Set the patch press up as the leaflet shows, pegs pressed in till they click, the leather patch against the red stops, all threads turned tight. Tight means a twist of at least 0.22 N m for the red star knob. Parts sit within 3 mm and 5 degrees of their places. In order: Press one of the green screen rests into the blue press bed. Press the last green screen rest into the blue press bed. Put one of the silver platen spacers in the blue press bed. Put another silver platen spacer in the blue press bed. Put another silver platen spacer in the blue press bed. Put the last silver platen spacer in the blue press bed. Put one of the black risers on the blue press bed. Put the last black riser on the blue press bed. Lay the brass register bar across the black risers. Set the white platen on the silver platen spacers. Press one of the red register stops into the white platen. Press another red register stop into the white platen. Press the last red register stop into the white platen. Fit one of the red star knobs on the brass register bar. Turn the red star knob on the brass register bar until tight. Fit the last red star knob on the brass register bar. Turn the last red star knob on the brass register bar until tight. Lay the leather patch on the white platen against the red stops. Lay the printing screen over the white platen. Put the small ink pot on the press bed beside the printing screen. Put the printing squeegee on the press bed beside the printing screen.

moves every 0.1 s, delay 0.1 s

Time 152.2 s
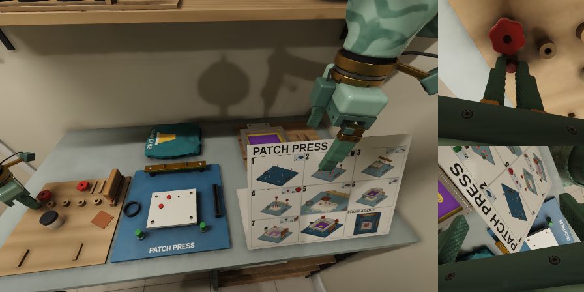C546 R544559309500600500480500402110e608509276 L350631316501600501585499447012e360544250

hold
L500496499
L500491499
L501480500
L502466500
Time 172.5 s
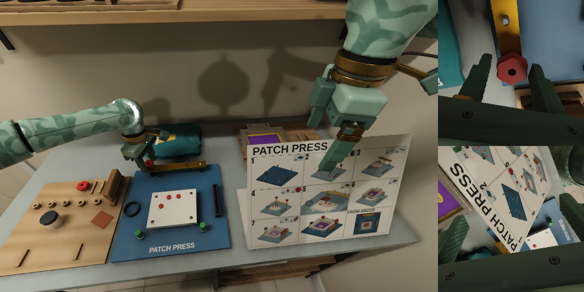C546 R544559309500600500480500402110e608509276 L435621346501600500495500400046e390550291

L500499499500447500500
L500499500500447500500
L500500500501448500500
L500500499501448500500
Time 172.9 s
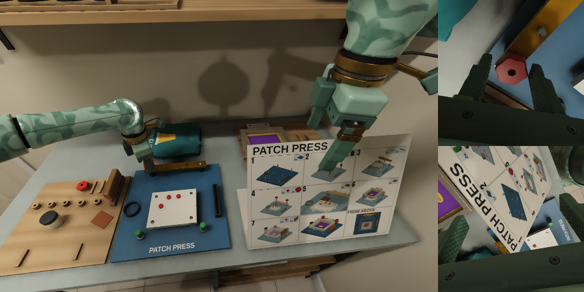C546 R544559309500600500480500402110e608509276 L435620346500600500568500426046e390547292

L500499499500447499500e501490502
L500499500500447499500
L501499500500447500500
L501500499500447500500
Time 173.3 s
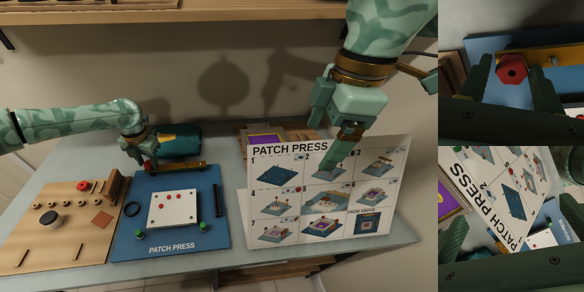C546 R544559309500600500480500402110e608509276 L435620346501600500600499497046e391543293

L500499499501448500500
L499499499501449500500
L500499500500458500500
L500500500500470500500e503493502
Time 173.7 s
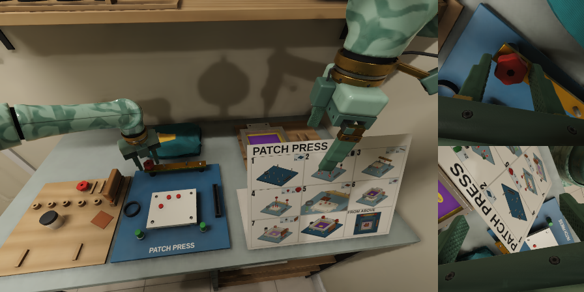C546 R544559309500600500480500402110e608509276 L435620346500600500575500566046e391541293

L500500500500484500500
hold
hold
hold
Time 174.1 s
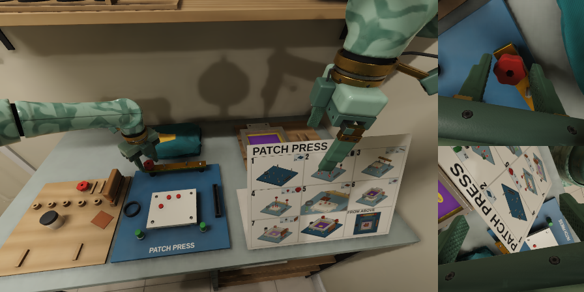C546 R544559309500600500480500402110e608509276 L435620346500600499560500580046e392539294

hold
L500500499
L500500498
hold
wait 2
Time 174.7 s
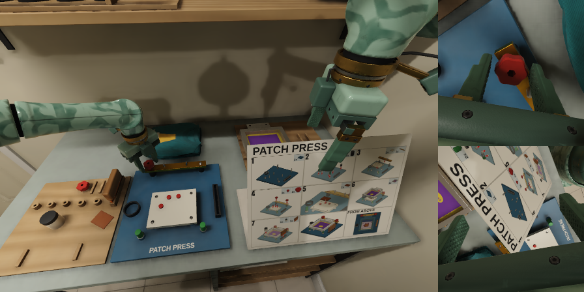C546 R544559309500600500480500402110e608509276 L435621346500600499560500580046e392539294

L500499500500500500477
hold
hold
hold
L500500499500508500500
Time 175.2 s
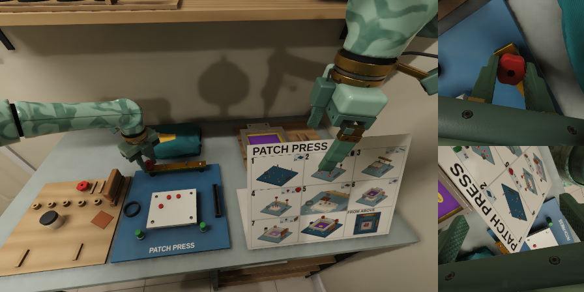C546 R544559309500600500480500402110e608509276 L435621346500600499560500580030e392539294

L500500499500523500500
L500500499500537500490
L500500499500546500500
L500500499500550500500
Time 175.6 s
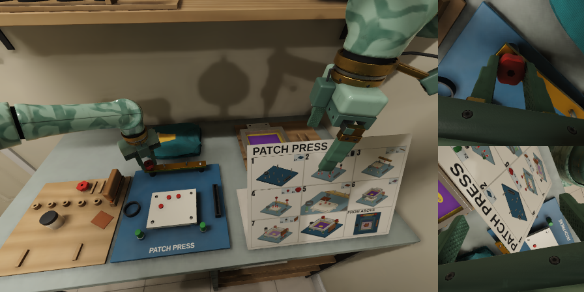C546 R544559309500600500480500402110e608509276 L435621346500600500591500542030e391542293

L500500499499553500500
L500500499499553500500
L500500499499553500500
L499500499499552500500
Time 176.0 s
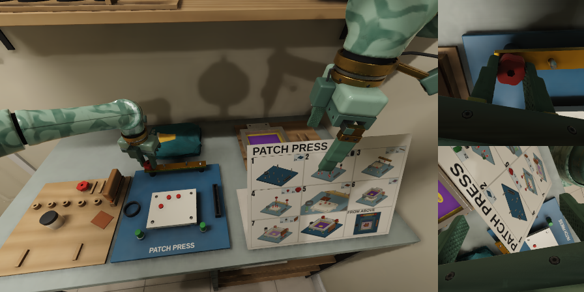C546 R544559309500600500480500402110e608509276 L436621346501600500594499465030e390546292

L499500499499553501500e500504500
L499500499499553501500
L499499499499553501500
L499499499499553501500
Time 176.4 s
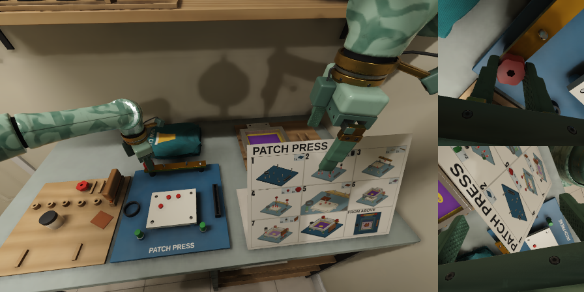C546 R544559309500600500480500402110e608509276 L436620346501600500541500409030e389548291

L499499499499553501500
L499499500499552501500
L499499500499553501500
L499499500500553501500
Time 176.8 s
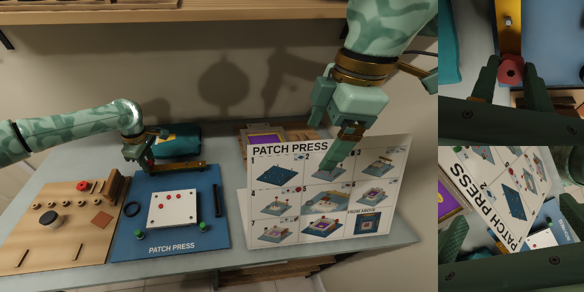C546 R544559309500600500480500402110e608509276 L436620346502600500463501407030e389552291

L499499500500553501500
L499499500500553501500
L499499500500552501500e501502500
L499499500500553502500
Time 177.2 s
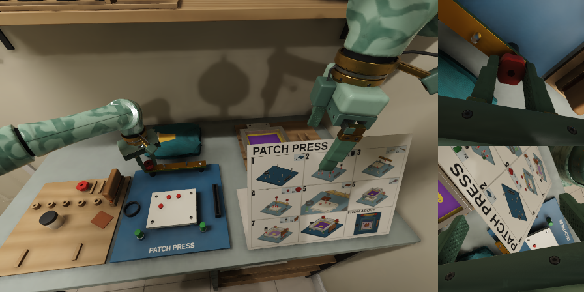C546 R544559309500600500480500402110e608509276 L436620345502600500408501460030e389554290

L499499500500553502500
L499499500500553501500
L499499500500553501500
L499499500500553501500
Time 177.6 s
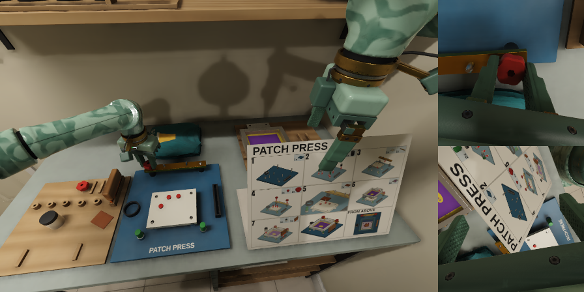C546 R544559309500600500480500402110e608509276 L435621345502600500408502538030e389557289

L499499500500553501500
L499499500500547501500
L500499500500536501500
L500499500500523501516
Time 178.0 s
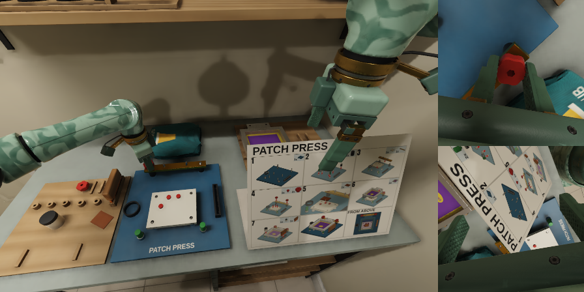C546 R544559309500600500480500402110e608509276 L435621345502600500452501588030e389560289

L500499500500510501500
hold
L500500499500500501500
L500500499500492501500
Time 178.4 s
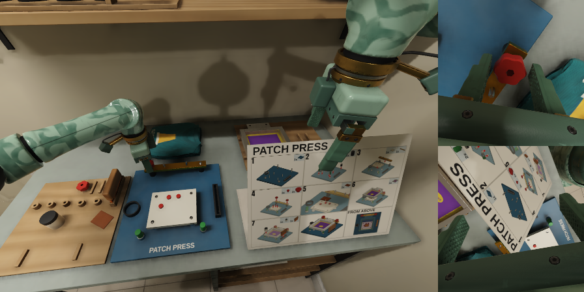C546 R544559309500600500480500402110e608509276 L435620346501600500460501592046e390560289

L500499499500477500500
L500499500501463500500
L500499500501453500500e499492502
L501499500501449500500
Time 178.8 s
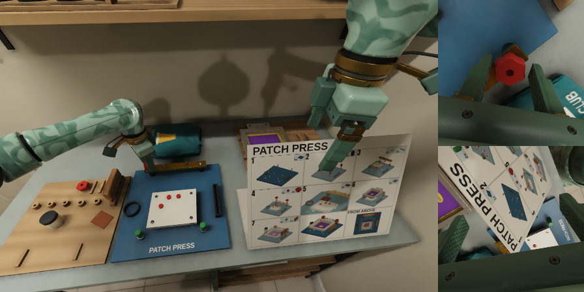C546 R544559309500600500480500402110e608509276 L435620346500600500421500561046e390558289

L500499499501448500500
L500500499500447500500
L500500499500447500500
L500499500501447500500
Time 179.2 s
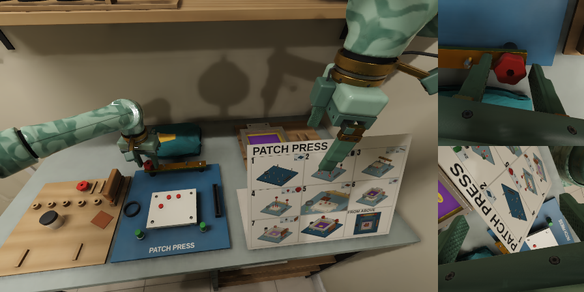C546 R544559309500600500480500402110e608509276 L435620346500600499401500487046e390555290

L500499500501447500500e499491501
L500500499501447500500
L500499500501447500500
L500499500500447500500
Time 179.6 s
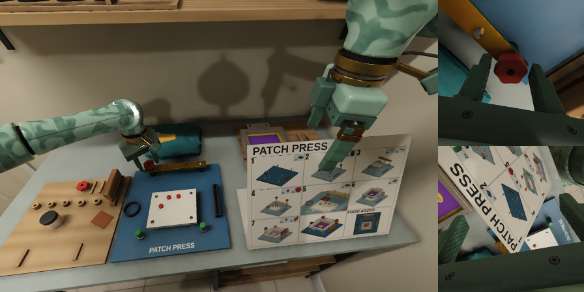C546 R544559309500600500480500402110e608509276 L435621346500600500440500420046e389552291

L500499500500447499500
L500500499501448500500
L500499499501447500500e500491502
L500499499500447500500
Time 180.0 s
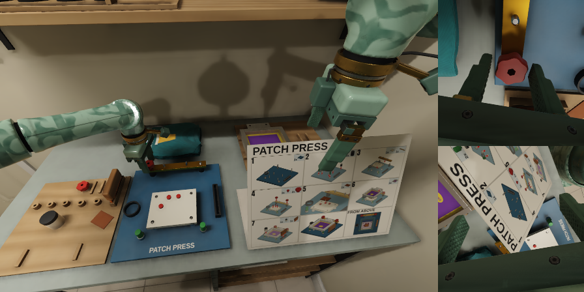C546 R544559309500600500480500402110e608509276 L435621346500600500515500401046e389549291

L500499500500447500500
L500500500500448500500
L500499500501448500500
L500500499501447500500
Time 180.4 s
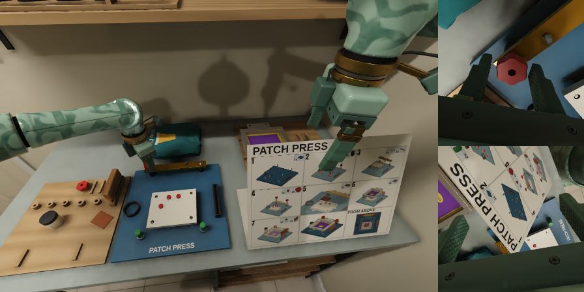C546 R544559309500600500480500402110e608509276 L435620346500600500581500441046e390547292

L501499499501447500500e501490502
L501499499500448500500
L500499500500448499500
L500499500501447499500
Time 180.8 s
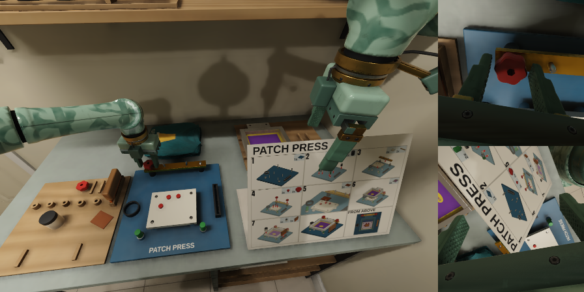C546 R544559309500600500480500402110e608509276 L435620346500600499599500516046e390543293

L499499499501447500500
L500500499500453500500e503491502
L500500500500464500500
L500499500500477500500
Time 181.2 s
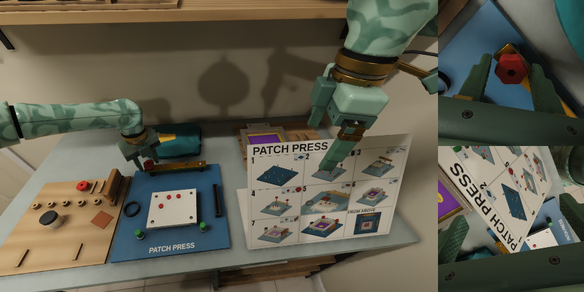C546 R544559309500600500480500402110e608509276 L435621346500600500566500575046e391540294

L500499499500490500500
hold
hold
hold
L500500500500500500477
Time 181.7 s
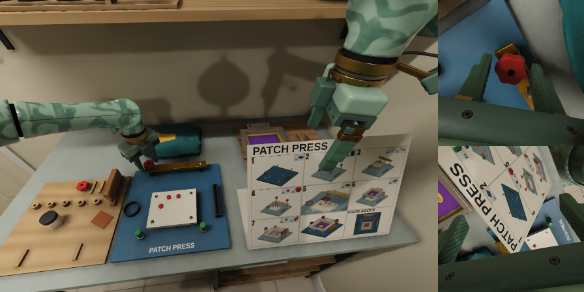C546 R544559309500600500480500402110e608509276 L435620346500600499559500581046e391539294

hold
hold
hold
L500499499500509500500
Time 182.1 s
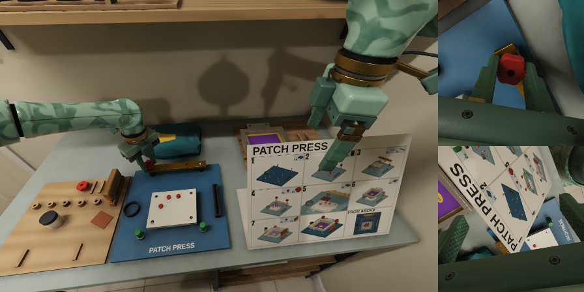C546 R544559309500600500480500402110e608509276 L435620346500600499559500581030e392539294

L500499499500523500500
L500499499500537500490
L500499499500547500500
L500499499500551500500
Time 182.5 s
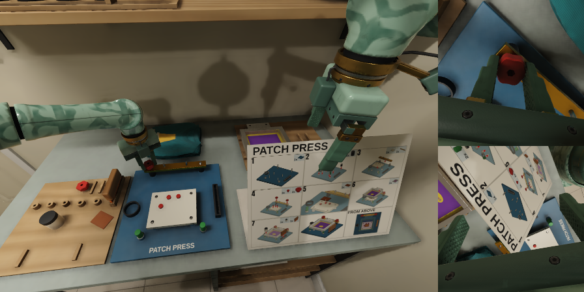C546 R544559309500600500480500402110e608509276 L435620346500600500591500542030e391542293

L500499499499552500500
L500499499499553500500
L500499499499553500500
L499499499499553500500e500504500
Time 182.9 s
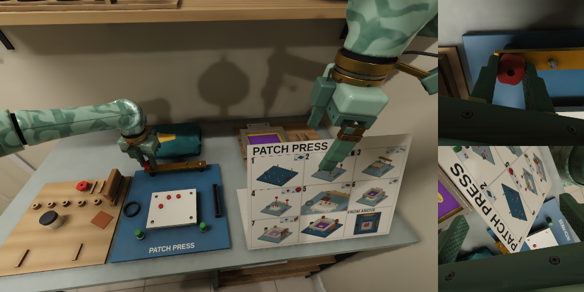C546 R544559309500600500480500402110e608509276 L436621346501600500594499465030e390546292

L499499499499553501500
L499499499499553501500
L499499499499553501500
L499499499499553501500
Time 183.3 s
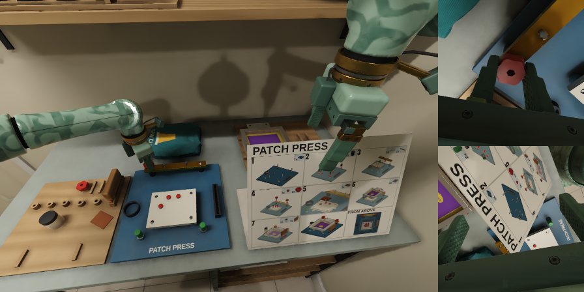C546 R544559309500600500480500402110e608509276 L436620346501600500541500409030e389548291

L499499499499553501500
L499499500499553501500
L499499500499552501500
L499499500499552502500
